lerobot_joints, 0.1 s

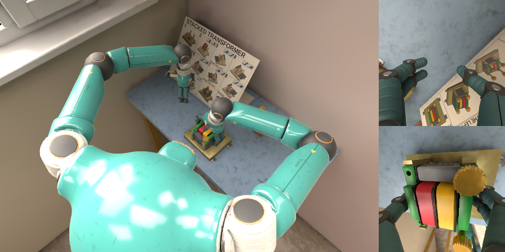R joints 75 43 -71 114 -109 75 22, 392 -19 62, 11 24 -96, -42 -87 -27, 96, tips 0 -58 145, 12 54 147, -12 54 147. L joints 90 42 -84 74 -86 78 61, 541 135 76, -1 0 -100, 98 18 0, 49, tips 0 34 146, 12 -32 147, -12 -32 147. Torso joints 484. Base. Camera -96 -183 916, 48 24 -84, 37 -93 -6
{"right_j1.pos": 74.7, "right_j2.pos": 43.1, "right_j3.pos": -70.7, "right_j4.pos": 114.4, "right_j5.pos": -109.4, "right_j6.pos": 74.6, "right_j7.pos": 21.8, "right_grip.pos": 76, "right_thumb_x.pos": 0.0, "right_thumb_y.pos": -58.3, "right_thumb_z.pos": 145.2, "right_index_x.pos": 11.5, "right_index_y.pos": 54.5, "right_index_z.pos": 147.0, "right_middle_x.pos": -11.5, "right_middle_y.pos": 54.5, "right_middle_z.pos": 146.8, "left_j1.pos": 90.1, "left_j2.pos": 42.1, "left_j3.pos": -84.1, "left_j4.pos": 74.4, "left_j5.pos": -86.1, "left_j6.pos": 78.1, "left_j7.pos": 60.5, "left_grip.pos": 39, "left_thumb_x.pos": 0.0, "left_thumb_y.pos": 34.0, "left_thumb_z.pos": 145.7, "left_index_x.pos": 11.5, "left_index_y.pos": -32.0, "left_index_z.pos": 146.7, "left_middle_x.pos": -11.5, "left_middle_y.pos": -32.3, "left_middle_z.pos": 146.6, "t1.pos": 484.5, "forward.pos": 0.0, "left.pos": 0.0, "turn_left.pos": 0.0}

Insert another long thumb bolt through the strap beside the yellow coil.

{"right_j1.pos": 75.9, "right_j2.pos": 41.9, "right_j3.pos": -71.2, "right_j4.pos": 112.7, "right_j5.pos": -107.7, "right_j6.pos": 76.5, "right_j7.pos": 21.4, "right_grip.pos": 75, "right_thumb_x.pos": 0.0, "right_thumb_y.pos": -57.9, "right_thumb_z.pos": 145.6, "right_index_x.pos": 11.5, "right_index_y.pos": 53.4, "right_index_z.pos": 147.1, "right_middle_x.pos": -11.5, "right_middle_y.pos": 54.5, "right_middle_z.pos": 147.8, "left_j1.pos": 90.0, "left_j2.pos": 42.1, "left_j3.pos": -84.1, "left_j4.pos": 74.3, "left_j5.pos": -86.0, "left_j6.pos": 78.1, "left_j7.pos": 60.4, "left_grip.pos": 39, "left_thumb_x.pos": 0.0, "left_thumb_y.pos": 33.9, "left_thumb_z.pos": 145.6, "left_index_x.pos": 11.5, "left_index_y.pos": -32.0, "left_index_z.pos": 146.3, "left_middle_x.pos": -11.5, "left_middle_y.pos": -33.1, "left_middle_z.pos": 146.5, "t1.pos": 484.5, "forward.pos": 0.0, "left.pos": 0.0, "turn_left.pos": 0.0}
